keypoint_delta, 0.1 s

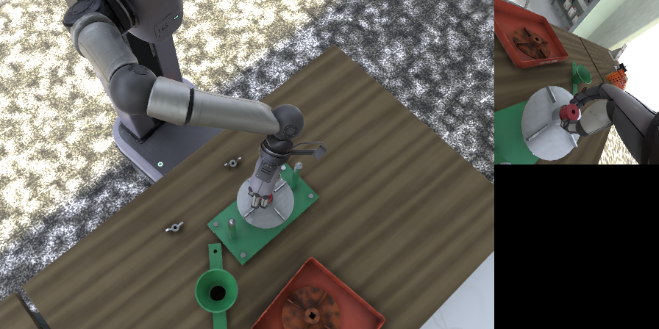R 44 1010 335, 0 100 0, -47 0 -88, 28, tips 13 19 105, 20 59 105, 5 60 105, -8 34 55. Base. Camera 1139, 0 93 37, 100 0 0

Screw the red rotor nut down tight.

R500500500497500494503500506t500504500i500496500m500495500r500500499 B500500500
